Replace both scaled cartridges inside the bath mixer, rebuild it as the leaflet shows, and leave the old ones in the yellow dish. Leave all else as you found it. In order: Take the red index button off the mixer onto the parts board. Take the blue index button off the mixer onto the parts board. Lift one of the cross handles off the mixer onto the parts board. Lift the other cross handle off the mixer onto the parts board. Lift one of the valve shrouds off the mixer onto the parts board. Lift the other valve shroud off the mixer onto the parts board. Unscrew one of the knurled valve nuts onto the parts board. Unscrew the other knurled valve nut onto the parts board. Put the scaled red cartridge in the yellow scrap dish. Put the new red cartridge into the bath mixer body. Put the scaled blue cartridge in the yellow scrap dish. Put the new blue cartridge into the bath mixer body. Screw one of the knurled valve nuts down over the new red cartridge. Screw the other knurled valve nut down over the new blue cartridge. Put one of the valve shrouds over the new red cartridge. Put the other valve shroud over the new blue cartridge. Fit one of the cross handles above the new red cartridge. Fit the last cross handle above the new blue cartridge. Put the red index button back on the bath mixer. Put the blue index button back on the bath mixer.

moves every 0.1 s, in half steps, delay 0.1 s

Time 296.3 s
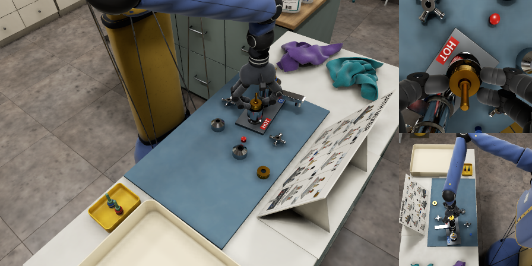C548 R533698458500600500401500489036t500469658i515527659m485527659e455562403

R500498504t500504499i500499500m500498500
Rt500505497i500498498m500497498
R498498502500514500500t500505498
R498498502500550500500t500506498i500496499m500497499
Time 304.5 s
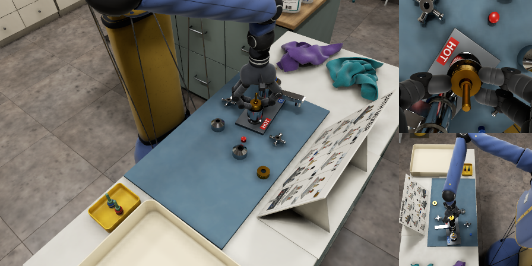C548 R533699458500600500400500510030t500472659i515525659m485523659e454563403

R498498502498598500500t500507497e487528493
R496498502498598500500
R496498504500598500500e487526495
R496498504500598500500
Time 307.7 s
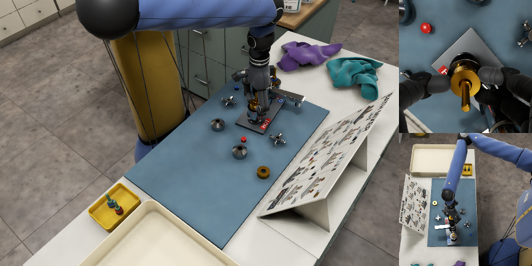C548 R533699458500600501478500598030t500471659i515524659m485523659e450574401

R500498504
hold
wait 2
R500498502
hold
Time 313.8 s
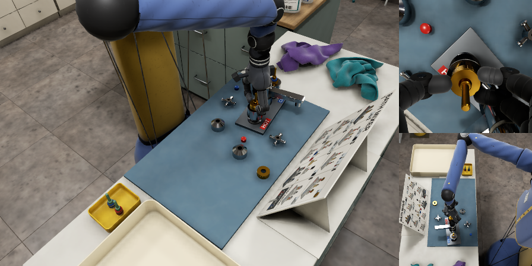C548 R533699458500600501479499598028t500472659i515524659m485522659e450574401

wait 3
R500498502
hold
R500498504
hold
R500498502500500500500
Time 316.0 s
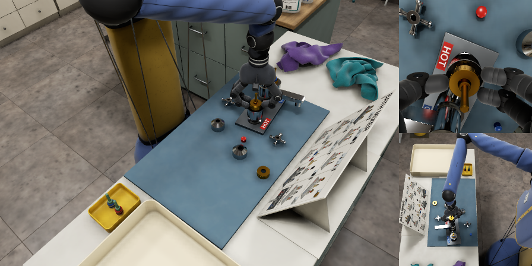C548 R533699458500600500401500515037t500468659i515528660m485527660e454566402

R498498502500454500500
R498498502t500502500
Rt500503499i500501500m500501500
R498498504500514500500t500506498i500499499m500499499
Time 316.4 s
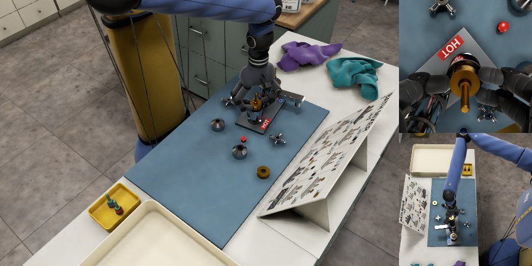C548 R533699458500600500403500476032t500469659i515525660m485523660e455563403

R498498504500550500500t500510496i500497498m500497498e489514495
R498498502500584500500i500495497m500496498
R498498502500596500500t500510497i500494498m500495499
R496498500500598500500
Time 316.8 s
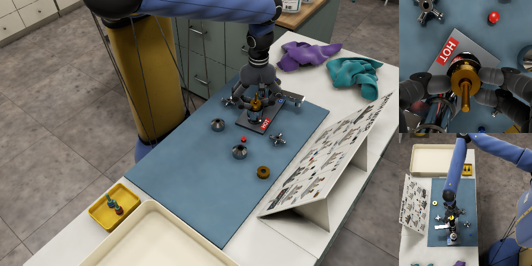C548 R533699458500600500400500510029t500472658i515525659m485522658e453565402

R496498500500598500500e489526495
R494500501498598500500
R494500503498600500500
R494500505500600500500t500508496i500496498m500496498e485530495
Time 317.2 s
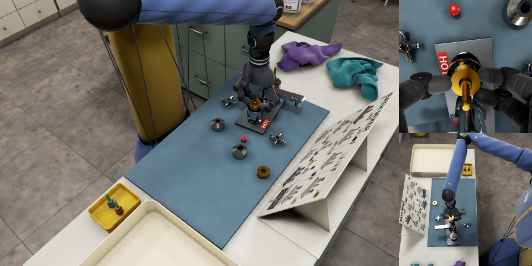C548 R533699458500600500432500573029t500472659i515524659m485522659e451571401

R496500504500576500500t500508497i500497499
R496500504500538500500i500498499
hold
hold
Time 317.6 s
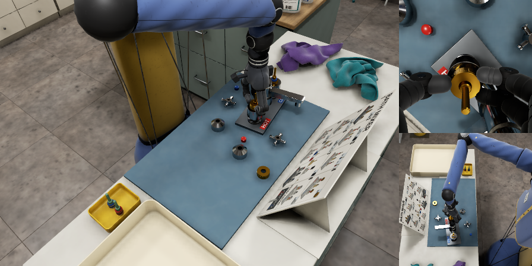C548 R532699458500600500478500597029t500472659i515523659m485524660e449575400

R500498504500500500500
hold
hold
R500498504
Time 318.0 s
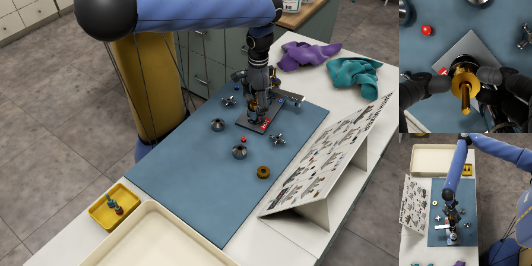C548 R533699458500600500478500597029t500472659i515523659m485524660e449575400

R500498502500500500500
Rt500508497i500498500m500493497
R500498504
hold
R500498504
Rt500504499i500499500m500496499
R499500506498502500500t500499500i500501500m500500501
R499500508498478500500t500498500i500502500m500502500
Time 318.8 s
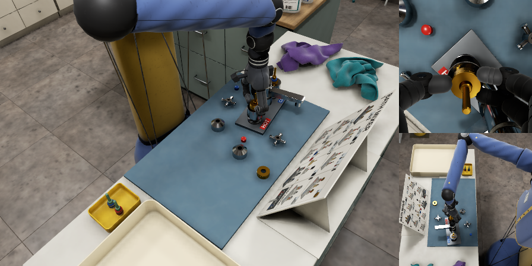C548 R533699458500600501477499597030t500472659i515523659m485525660e449575400

R501500506500438500500t500497500i500503500m500503500
R500500504500414500500i500503500
R500498504500406500500e510476503
R500498504500404500500
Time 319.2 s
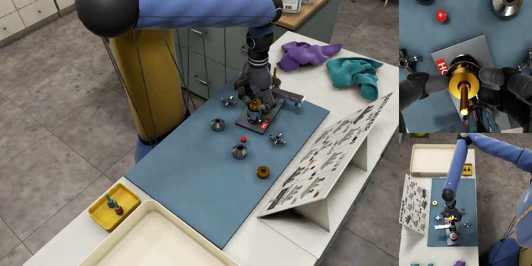C548 R532699458500600500435500576036t500468659i515526660m485527660e450573401

R500496504500404500500t500501499
R500496504500404500500e508472503
R500498502500404500500
R500498502500408500500t500502500i500498501m500497500
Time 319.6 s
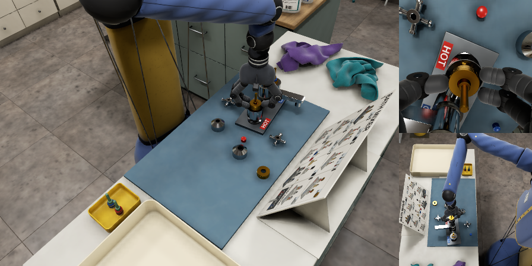C548 R533699458500600500401500513037t500468658i515527660m485528660e453566402

R500498502500438500500t500503500i500499500m500499500
Rt500505499i500498499m500497499
R500498504t500507498i500496498m500496498
R500498504500504500500t500509496i500494497m500494497
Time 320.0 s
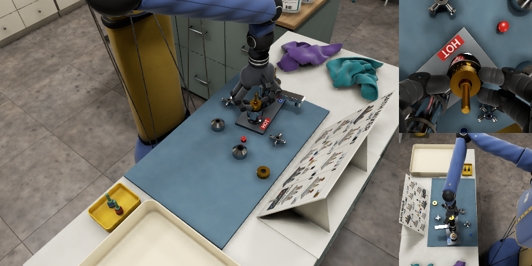C548 R533699458500600500403500477033t500470658i515525660m485526660e455563403

R498498504500534500500t500508497i500495498
R498496504500574500500t500509497i500493498m500496499e485520493
R498496502498594500500m500496499
R498498502498598500500
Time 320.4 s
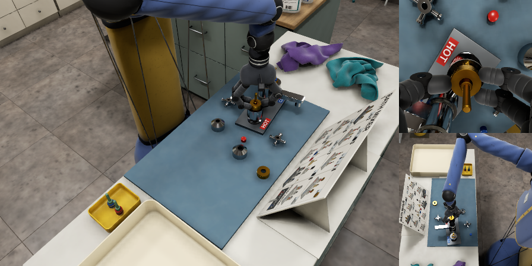C548 R533699458500600500402500521029t500472658i515524659m485523659e453567402

R498498504500598500500e487530493
R496500502500600500500
R496500502500600500500
R496500504500598498500e485526495
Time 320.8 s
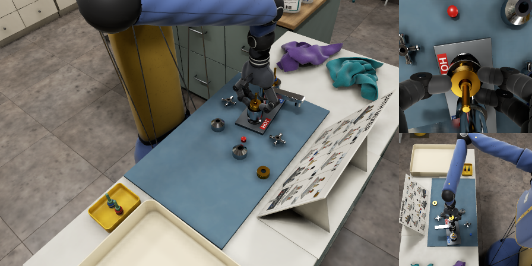C548 R533699458500600500434499575029t500472659i515524659m485523659e452571401

R496502504498590500500
R499500506500556500500
R501500508500520500500
hold
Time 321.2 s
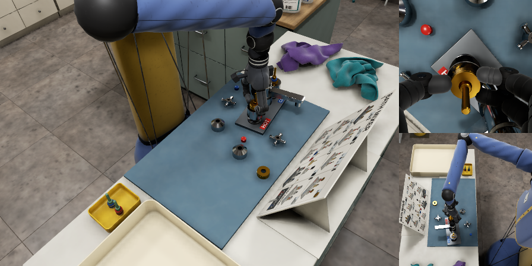C548 R533699458500600501478499598029t500472658i515523659m485524659e450575401

R500498504500500500500i500497499
hold
R500498504
hold
R500498504
Rt500506498i500497499m500496499
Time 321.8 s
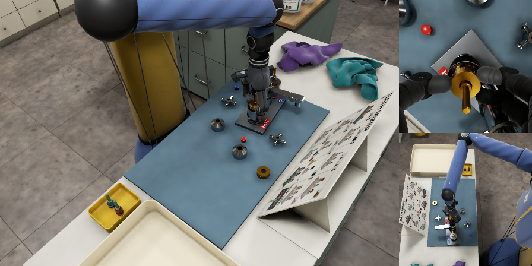C548 R533699458500600501478499597029t500472658i515523659m485524659e450575401

Rt500502499i500499499m500498499
Rt500499500i500501500m500501500
Rt500498500i500502500m500502500
Rt500497500i500504500m500503500
Rt500496500i500505500m500505500
Rt500495501i500507500m500505500
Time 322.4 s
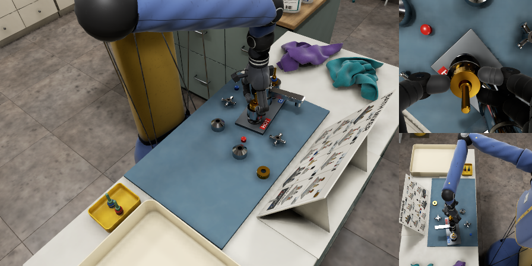C548 R533699458500600501478499598034t500469659i515525659m485526659e450575401

Rt500497500m500504500
R500492502t500499500
R500468502t500501500
R502442502500498500500t500501500
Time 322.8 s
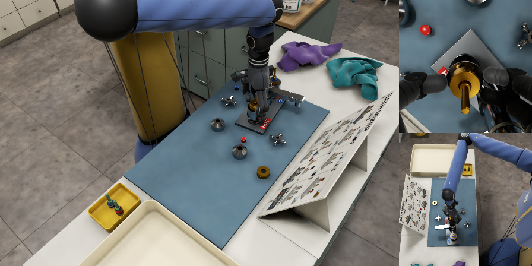C548 R533699458500600501478499598043t500465659i515532660m485531660e449575400

R502432500500490500500i500500501e502412502
R499438494500478500500m500501501
R502450478500470500500
R501470464500466502500
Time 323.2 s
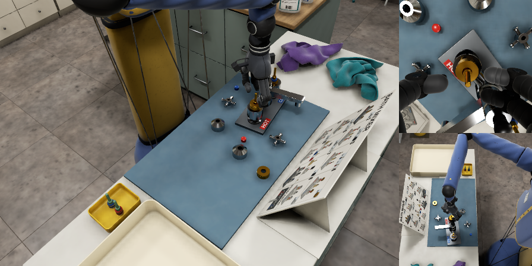C548 R533686457500600500470500595043t500466659i515532660m485531660e449560401

R501484452500464500500
R501496452500462500500
R500506454500462500500
R500514456498464500500e488494497
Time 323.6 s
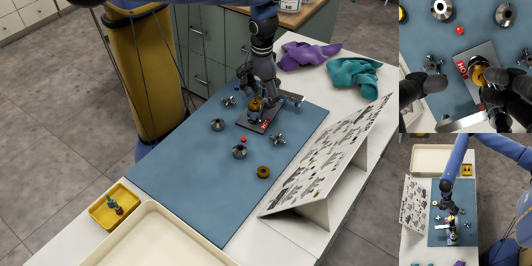C548 R533682447500600501446499584043t500466659i515532660m485532660e444556399

R500518456498464500500
R502518456498464500500
R502516456500464500500
R500518456500464498500
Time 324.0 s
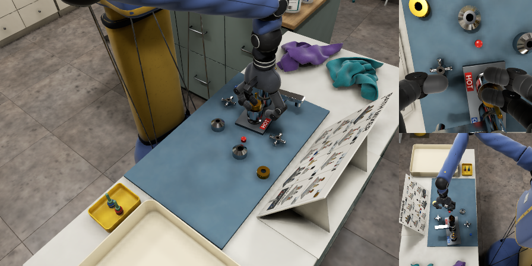C548 R534686437500600500424499565043t500466659i515532660m485532660e442555399

R500518456498464498500e481520492
R500518456498464500500
R500518456500464500500
R500520458500464498500
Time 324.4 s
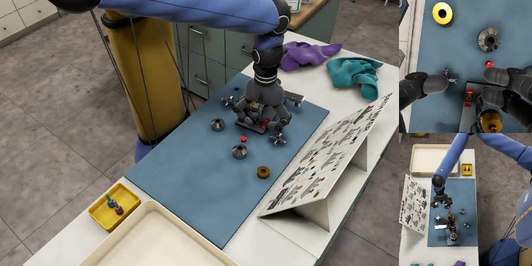C548 R534691426500600500409499542043t500466659i515532660m485532660e440558398

R500518456498464498500
R500518456498464500500
R500518456498464500500
R500518456500464498500
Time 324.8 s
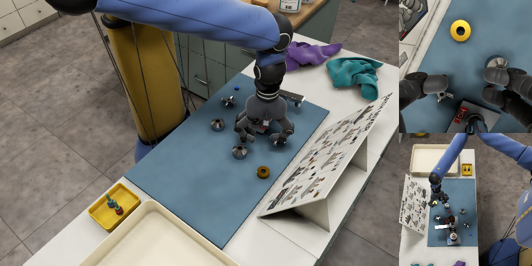C548 R534696416500600501401500515043t500466659i515532660m485532660e439558398

R502518456500464498500
R500518456498466500500
R500514462498470500500
R499510468498474500500
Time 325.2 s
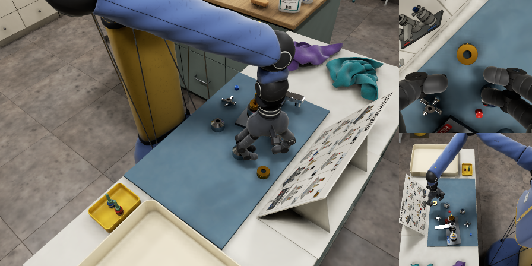C548 R535701404500600501401500485043t500466659i515532660m485532660e440559398

R500506484498484498500
hold
R498496504500500500500
hold
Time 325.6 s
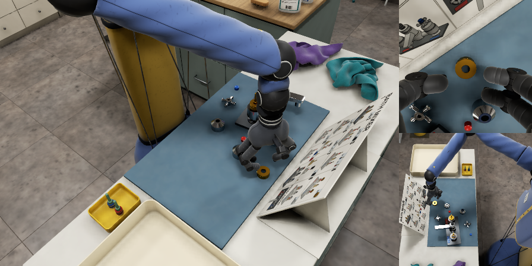C548 R535702401500600500403500475043t500466659i515532660m485532660e440559398

R500498502
R502502502
R500522504e512514503
R499544506
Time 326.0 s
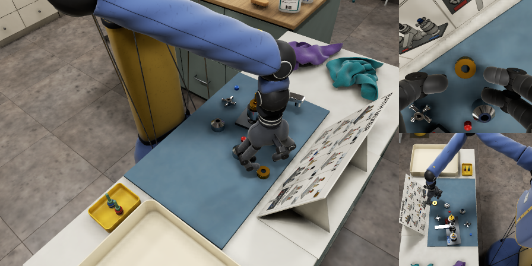C548 R535703401500600500403500476043t500466659i515532660m485532660e441559398

R498556504
R500554502
R498542502
R498526504
